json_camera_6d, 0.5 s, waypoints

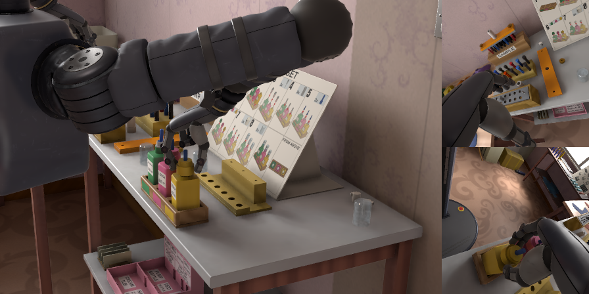R -70 36 1298, -1 94 34, -92 -14 37, 36, tips 15 21 124, 24 71 125, 7 73 125, -10 41 59, -21 40 53. L -366 -230 1608, -1 94 34, -73 22 -65, 96, tips 15 12 123, 21 -106 124, 4 -106 125, -13 -107 122, -28 -104 102. Base. Camera 1413, 1 -94 -34
{"right": {"position": [-0.070, 0.036, 1.298], "rotation": [-0.398, 0.309, -0.864, -0.917, -0.145, 0.371], "gripper": 0.036, "thumb": [0.015, 0.021, 0.124], "index": [0.024, 0.071, 0.125], "middle": [0.007, 0.073, 0.125], "ring": [-0.010, 0.041, 0.059], "little": [-0.021, 0.040, 0.053]}, "left": {"position": [-0.366, -0.230, 1.608], "rotation": [0.684, 0.255, -0.684, -0.730, 0.223, -0.646], "gripper": 0.096, "thumb": [0.015, 0.012, 0.123], "index": [0.021, -0.106, 0.124], "middle": [0.004, -0.106, 0.125], "ring": [-0.013, -0.107, 0.122], "little": [-0.028, -0.104, 0.102]}, "base": [0.000, 0.000, 0.000]}

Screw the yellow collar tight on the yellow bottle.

{"right": {"position": [-0.070, 0.036, 1.299], "rotation": [0.592, 0.286, -0.754, -0.806, 0.190, -0.561], "gripper": 0.037, "thumb": [0.015, 0.021, 0.124], "index": [0.024, 0.072, 0.125], "middle": [0.007, 0.072, 0.125], "ring": [-0.010, 0.040, 0.064], "little": [-0.021, 0.039, 0.058]}, "left": {"position": [-0.366, -0.230, 1.609], "rotation": [0.684, 0.255, -0.684, -0.729, 0.221, -0.647], "gripper": 0.096, "thumb": [0.015, 0.012, 0.123], "index": [0.021, -0.106, 0.124], "middle": [0.004, -0.106, 0.125], "ring": [-0.013, -0.107, 0.122], "little": [-0.028, -0.104, 0.102]}, "base": [0.000, 0.000, 0.000]}
